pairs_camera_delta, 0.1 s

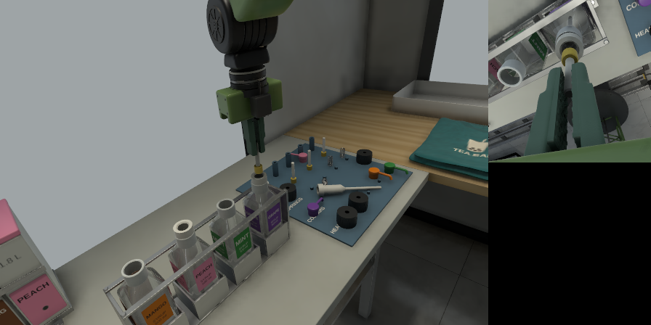R 25 -16 571, 12 87 48, 86 -33 39, 7. Base. Camera 500, -13 -86 -49

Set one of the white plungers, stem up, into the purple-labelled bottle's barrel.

position x=+0 y=+7 z=+6 rotation rx=+0.3 ry=-0.1 rz=+0.0 grip=-2 | base forward=+0 left=+0 turn_left=+0.0
